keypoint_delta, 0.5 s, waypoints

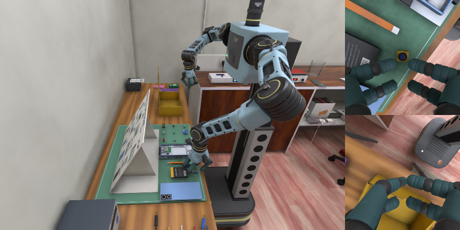R 130 535 1211, 12 99 8, 55 0 -84, 0, tips 1 0 133, 19 13 106, -19 13 105, -19 -12 105. L 119 662 574, 0 100 0, 87 0 50, 14, tips 19 15 109, 19 -16 109, -19 -15 109, -19 16 109. Base. Camera 676, 1 54 84, 100 -2 0

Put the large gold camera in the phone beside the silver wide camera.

R500500500501500500501500500t500500500i500500500m500501500r500501500 L499515501496499499504499503t500500500i500500500m500500500r500500500 B500500500
